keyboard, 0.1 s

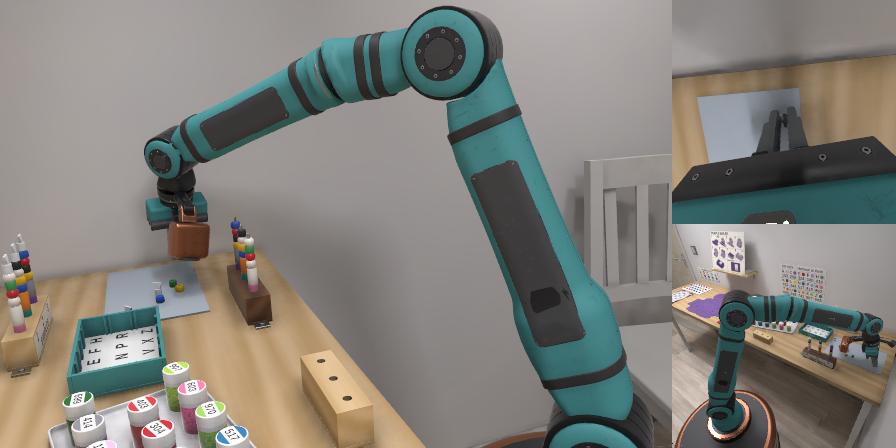R -344 337 1148, -15 94 30, 89 0 46, 11. Base. Camera 379, -1 25 97, 100 6 0

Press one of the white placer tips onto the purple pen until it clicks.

> d5 r19 s6 e1 x11
